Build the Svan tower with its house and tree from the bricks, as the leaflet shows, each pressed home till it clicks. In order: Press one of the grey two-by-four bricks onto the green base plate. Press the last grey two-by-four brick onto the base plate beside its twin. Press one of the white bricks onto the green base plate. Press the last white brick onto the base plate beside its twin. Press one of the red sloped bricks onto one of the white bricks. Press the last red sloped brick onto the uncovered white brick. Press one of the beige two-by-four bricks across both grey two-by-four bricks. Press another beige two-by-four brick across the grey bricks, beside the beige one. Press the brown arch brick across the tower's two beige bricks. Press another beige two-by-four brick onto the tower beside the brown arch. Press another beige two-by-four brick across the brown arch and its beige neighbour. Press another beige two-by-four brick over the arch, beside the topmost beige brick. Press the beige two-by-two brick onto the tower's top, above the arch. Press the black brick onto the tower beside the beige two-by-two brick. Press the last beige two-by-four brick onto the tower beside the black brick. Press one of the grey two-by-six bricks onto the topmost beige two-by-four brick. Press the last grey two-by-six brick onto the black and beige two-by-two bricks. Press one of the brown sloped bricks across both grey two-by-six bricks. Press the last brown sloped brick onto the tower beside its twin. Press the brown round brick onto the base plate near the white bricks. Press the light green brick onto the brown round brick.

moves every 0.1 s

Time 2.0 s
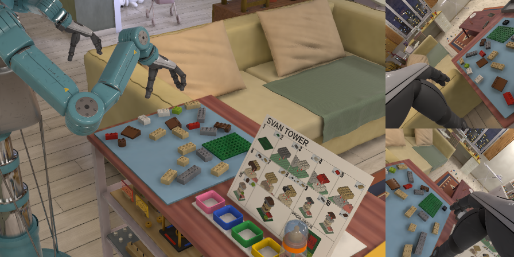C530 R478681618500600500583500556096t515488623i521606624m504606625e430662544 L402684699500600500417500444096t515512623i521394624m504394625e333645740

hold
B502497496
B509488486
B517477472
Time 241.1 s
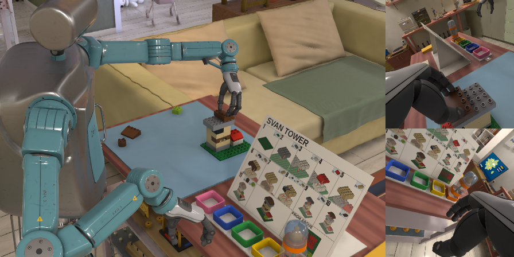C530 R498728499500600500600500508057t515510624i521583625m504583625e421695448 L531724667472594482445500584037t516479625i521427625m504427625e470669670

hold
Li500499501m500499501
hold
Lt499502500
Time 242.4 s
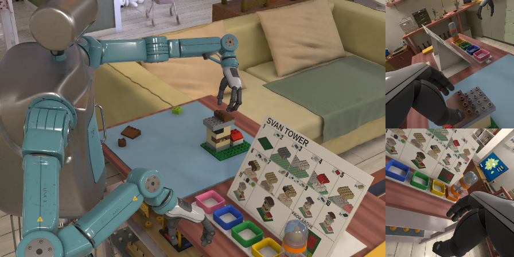C530 R498728499500600500600500508057t515510624i521583625m504583625e421695448 L531719667472594482445500584043t515482624i521424626m504424625e468669674

L500508501503499496500t500498500
L500519501506499491500t500499500i500501500
L499522500508501493500t500498500i500502500m500501500
L500519498508502499500t501492499i500506499m500503499
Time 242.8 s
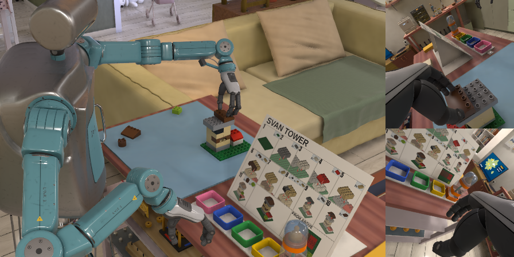C530 R498728499500600500600500508057t515510624i521583625m504583625e421695448 L531724667480597489445498584041t515482624i522426625m504426625e462674681

L501519499506501503500t500493499i499505499
L499522500504501503500
L498523502502500502500
L497523503501500501500
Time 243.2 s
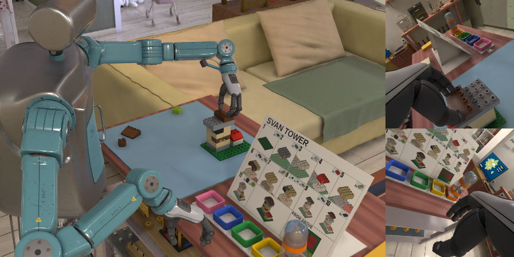C530 R498728499500600500600500508057t515510624i521583625m504583625e421695448 L532725666480597491446496584041t515485625i522430624m504428624e463674679

L497523504497499499500e492508505
L496522504492498495500
L496521504494498496500
hold
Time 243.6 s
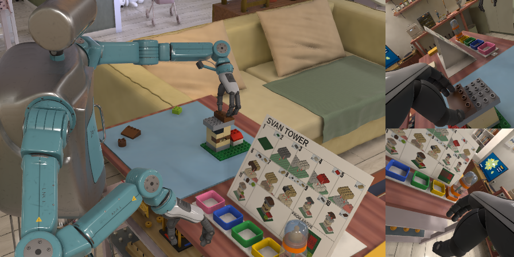C530 R498728499500600500600500508057t515510624i521583625m504583625e421695448 L531725668486597482444507582039t516483624i521429624m504428624e460675683

L499517498503501502500t500490499i500503500
L499513497505502504500t500489499m500501500
L499512498504502504500
L498512498503501503500t500486498i500504500
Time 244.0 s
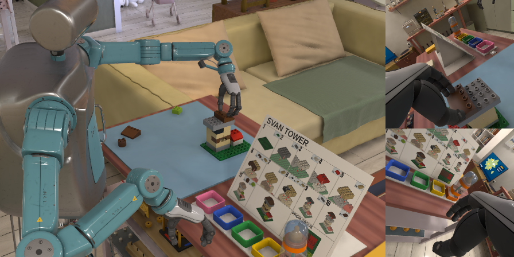C530 R498728499500600500600500508057t515510624i521583625m504583625e421695448 L532725667483597486444502583039t516484624i521430624m504429624e461674682

Lm500501500
L497512499t500489499i500501501m500499500
Lt500491499i500500501
L498505499t500493499i500500501
L498497499t500496500i500497501m500498501
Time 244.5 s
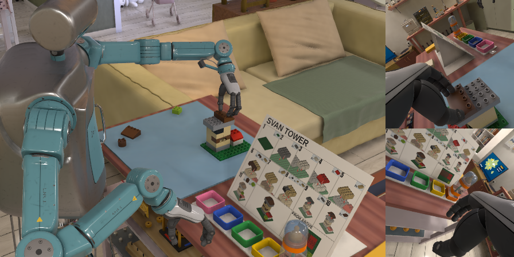C530 R498728499500600500600500508057t515510624i521583625m504583625e421695448 L531725667482598487444501583038t515482624i520430624m504428624e461674682

L498493499t501500500i501495501m500497501
L499493499i501495501m500497501
Lt500503500
hold
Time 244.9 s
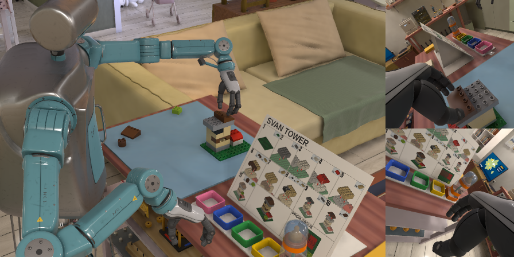C530 R498728499500600500600500508057t515510624i521583625m504583625e421695448 L531723667481597488445500583041t515481624i521425626m504425625e460673683

Lm500499500
L500500500
hold
L500497500503500496500t500506500i500494500m500494500
L499494500506500491500t500512500i500488500m500489500
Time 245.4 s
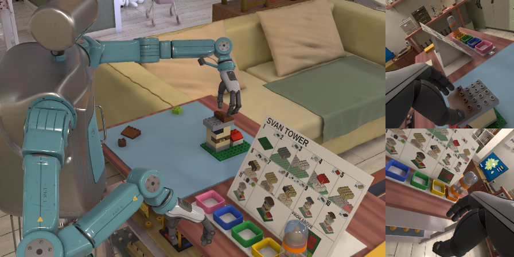C530 R498728499500600500600500508057t515510624i521583625m504583625e421695448 L531723667483598489445500583045t515483624i521423626m504423626e459673684

L497492499508500488500t500516500i500484500m500484500
L497491498508500487500t500518500i500483500m500483500
L499493498506501491500t500514500i500487500m500486500
hold
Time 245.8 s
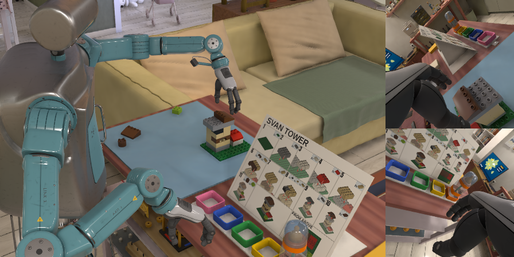C530 R498728499500600500600500508057t515510624i521583625m504583625e421695448 L531719667500600500445500584086t515503624i522402626m504403626e450673692

L500500500500500499500
hold
hold
hold
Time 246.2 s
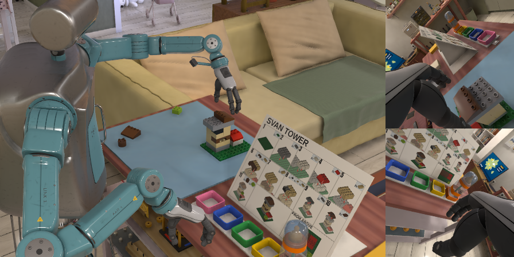C530 R498728499500600500600500508057t515510624i521583625m504583625e421695448 L531719667500600500445500584092t515506624i522400626m504400626e449673692

B500500506
B500499519
B501498536
B501498551
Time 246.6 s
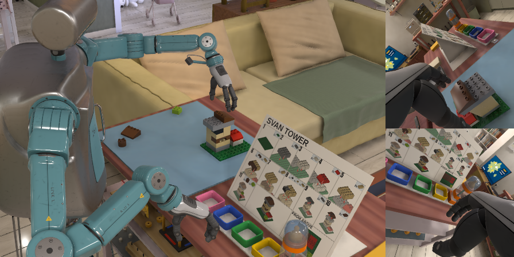C530 R502728504500600500599500513057t515510624i521583625m504583625e428695449 L525719674500600500440500580092t515506624i522400626m504400626e443673695

B501498561
B501497566
B501497565
B501497560
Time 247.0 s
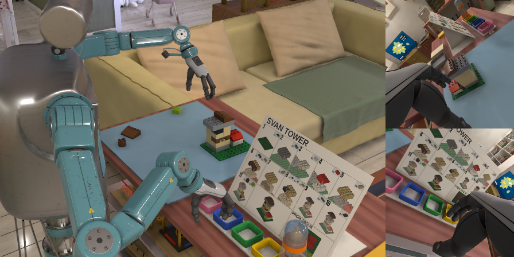C530 R514728525500600500595500532057t515510624i521583625m504583625e452695457 L504719696500600500426500567092t515506624i522400626m504400626e419673700

B501498550
B500499537
B500499520
hold
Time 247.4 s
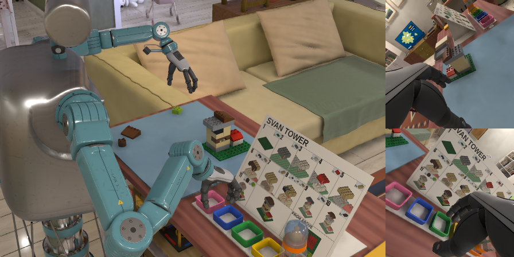C530 R519728538500600500590500543057t515510624i521583625m504583625e465695463 L489719707501600500419500558092t515506624i522400626m504400626e404673702

hold
hold
hold
hold
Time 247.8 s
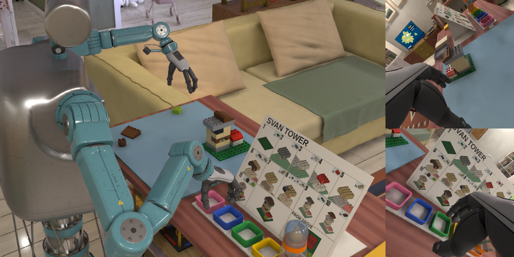C530 R519728538500600500591500542057t515510624i521583625m504583625e465695463 L489719706500600500419500559092t515506624i522400626m504400626e404673701

hold
L493505497
L484510493
L474516490
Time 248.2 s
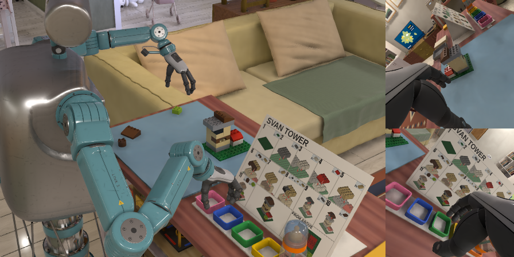C530 R519728538500600500591500543057t515510624i521583625m504583625e465695463 L486721705500600500419500559092t515506624i522400626m504400626e401674702

L468520487
L462525485
L459527483
L457528482499501500500
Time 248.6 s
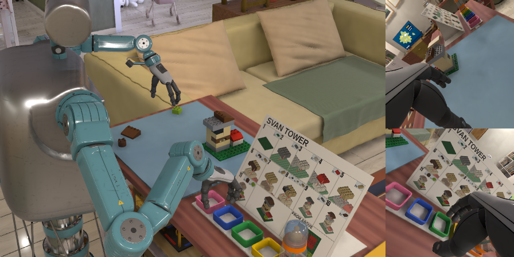C530 R519728538500600500591500543057t515510624i521583625m504583625e465695463 L471731699500600501419500558092t515506624i522400626m504400626e384675704

L457528482
L457528482
L458528482500501501500
L462525484
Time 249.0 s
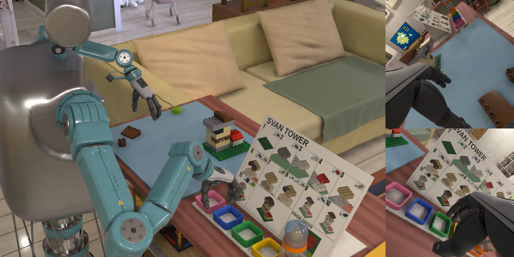C530 R519728538500600500591500543057t515510624i521583625m504583625e465695463 L453743692500600500419500559092t515506624i522400626m504400626e369671703

L467521487
L475516490
L482512493
L491507496
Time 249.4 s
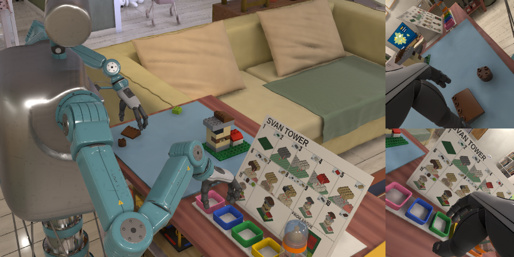C530 R519728538500600500591500543057t515510624i521583625m504583625e465695463 L442750688500600500420500560092t515506624i522400626m504400626e362667702

hold
L500500500
hold
L500501500t500497500i500501499m500502499
L501509500t500491500i500507499m500507499
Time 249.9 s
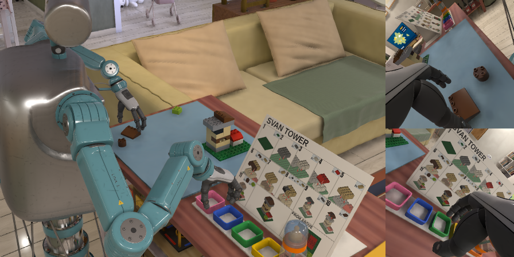C530 R519728538500600500591500543057t515510624i521583625m504583625e465695463 L441751687500600500420500560088t515505624i521402626m504401625e362666702

L502517500t500488500i500510500m500512500
L502518500t500489500i500512500m500513500
L501515500t500489500i500512500m500512500
L500509500t500490500i500511500m500510500
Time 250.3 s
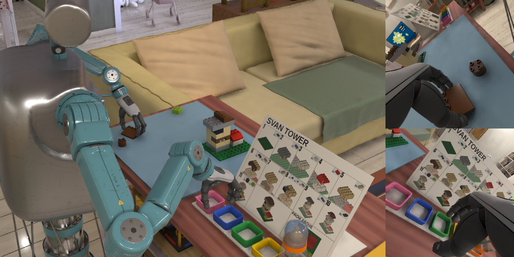C530 R519728538500600500591500543057t515510624i521583625m504583625e465695463 L442758687500600500420500560061t515492625i521416625m504416625e364671702

Li500502500m500502500
L499502500t501481498i499508499m500504499
Lt502469495i499516498m500508498
Lt502468494i499518498m500510498
Lt503467493i499521497m501513498
hold
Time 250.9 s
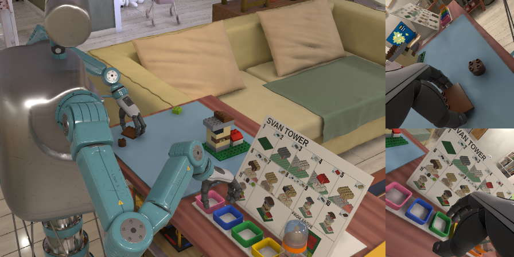C530 R519728538500600500591500543057t515510624i521583625m504583625e465695463 L442758687500600500420500560058t515489624i521417625m504416625e364671702

hold
Lt502470494i500519497m500512498
Lt502472495i500518498m500511499
Lt502474496i500516499
Lt502475496i499515499m500510499
L500500499t501477497i499514499m500509499
L500492499t501478497
L503483499500501500500
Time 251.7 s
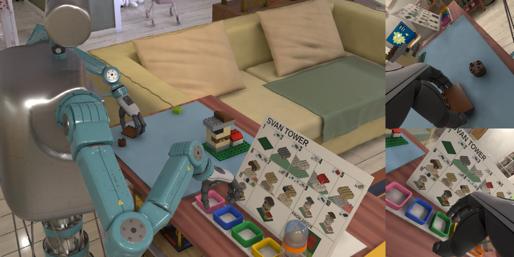C530 R519728538500600500591500543057t515510624i521583625m504583625e465695463 L442756687500600500420500560058t515489624i521417625m504416625e364671702

L514476496500502500500
L526475491500503500500t501476496i500515498e513503503
L538477487500505500500t501474496i500516498m501510498e524511504
L545478484500506500500
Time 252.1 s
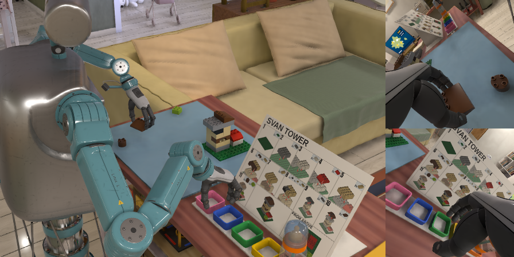C530 R519728538500600500591500543057t515510624i521583625m504583625e465695463 L454746683500600500424500564058t515489624i521417625m504416625e369671703

L548479483500506500500
L548478483500506500500
L548479483500506500500
L548479484500506500500
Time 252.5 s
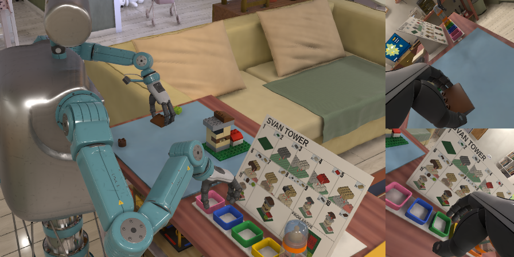C530 R519728538500600500591500542057t515510624i521583625m504583625e465695463 L474737675500600500430500571058t515489624i521417625m504416625e387679702

L548479484500506500500
L548478483500506499500
L548479483500506499500
L547480483500506500500
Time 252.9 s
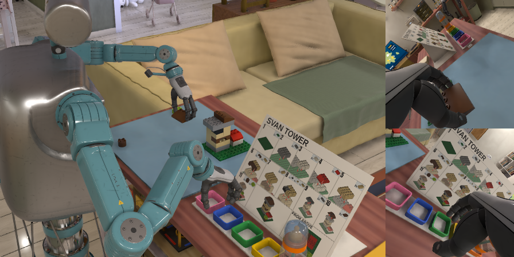C530 R519728538500600500591500542057t515510624i521583625m504583625e465695463 L494728668500600500436500577058t515489624i521417625m504416625e408681698

L548482483500506500500e553491480
L548484483501506500500
L544486484501505499500
L537491486500505500500
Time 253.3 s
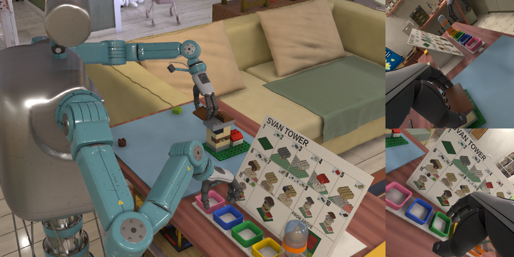C530 R519728538500600500591500543057t515510624i521583625m504583625e465695463 L513722661499600500443499582058t515489624i521417625m504416625e430677687

L527499491500503500500
L517506495500502499500
L507507499
L502504500
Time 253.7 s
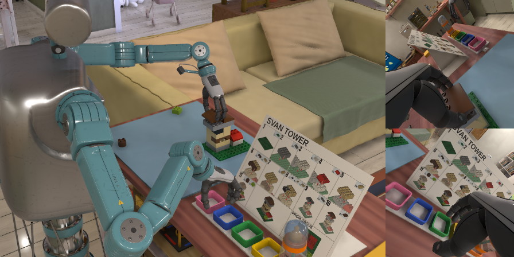C530 R519728538500600500591500543057t515510624i521583625m504583625e465695463 L519723659500600500445500584058t515489624i521417625m505416625e438676680

L500502500
hold
hold
Lt503474496m499510498
L500501501
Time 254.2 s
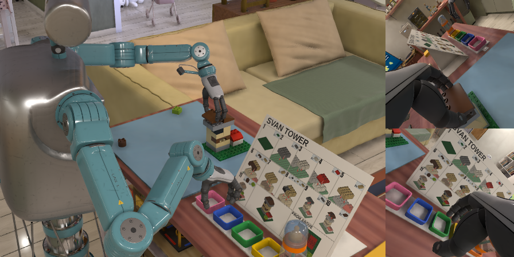C530 R519728538500600500591500543057t515510624i521583625m504583625e465695463 L519724658500600500445500584058t515489624i521417625m504416625e438677680

L502503503502500497500
L503504504503501494500
L502505503502501495500
L501505502
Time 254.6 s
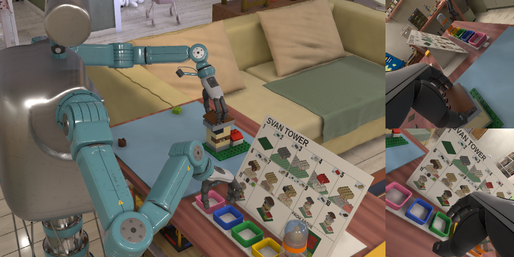C530 R519728538500600500591500543057t515510624i521583625m504583625e465695463 L520725660506600503446501584058t516490624i521417625m503417625e437678681

L500505500
L500504500t500474496
L500503500
hold
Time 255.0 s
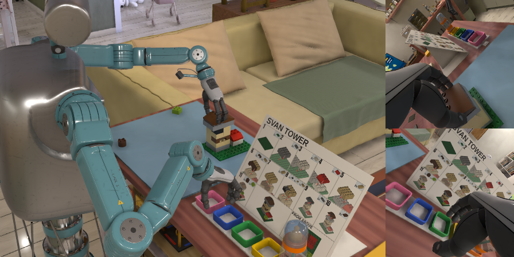C530 R519728538500600500591500543057t515510624i521583625m504583625e465695463 L520727660506600503446501584058t515490624i521417625m504417625e436679681

hold
L500500500
L500498500
L501498500
L501498500500501499500
L500501500
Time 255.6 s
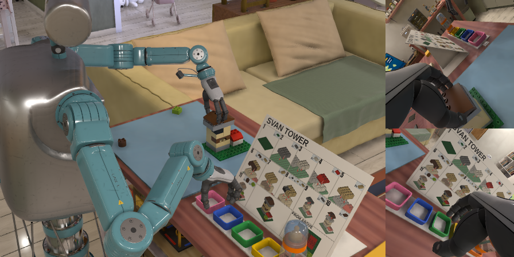C530 R519728538500600500591500543057t515510624i521583625m504583625e465695463 L520726660506600503447501585058t515490624i521417625m503417625e437678681

L500504500
hold
L501503500500501501500
hold
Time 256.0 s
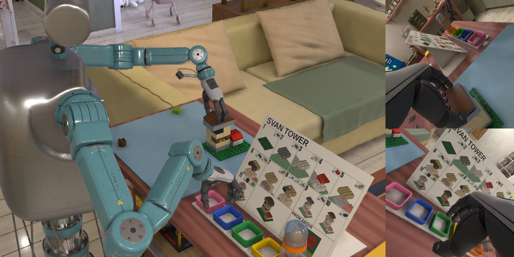C530 R519728538500600500591500543057t515510624i521583625m504583625e465695463 L520726660506600503447501585058t515490624i521417625m503417625e437679680

L500503500500500500500
hold
hold
L500501501
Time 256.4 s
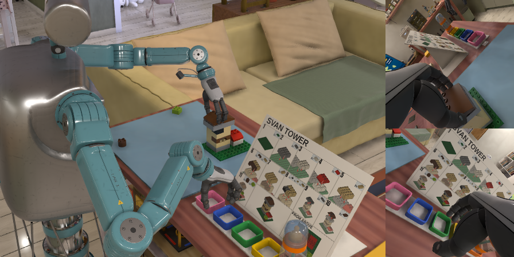C530 R519728538500600500591500543057t515510624i521583625m504583625e465695463 L521726660507600503447501585058t515490624i521417625m503417625e437679680

L500499501
L500498500499499500500
L500499500
L499502500
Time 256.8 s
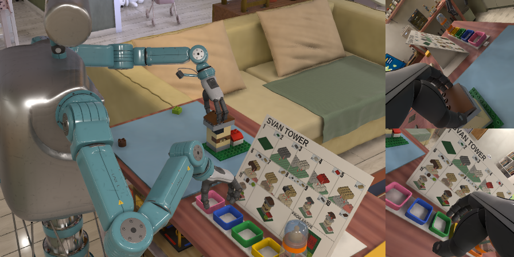C530 R519728538500600500591500543057t515510624i521583625m504583625e465695463 L520726660506600503446501584058t515490624i521417625m503417625e437679681

L500504500
L500503501500499500500
hold
hold
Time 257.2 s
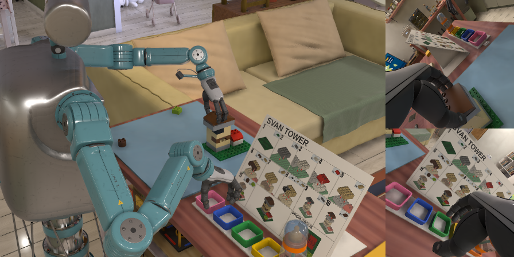C530 R519728538500600500591500543057t515510624i521583625m504583625e465695463 L520727660506600502446501584058t515490624i521417625m503417625e436679681

L500502500
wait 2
Lt500487499i500508500m500505500
Lt501500500i500501500m500501500
Lt500501500i500499500m500499500
Lt500501500i500498500m500498500
Lt500501500i500498500m500498500
L500502500t500502500i500497500m500497500
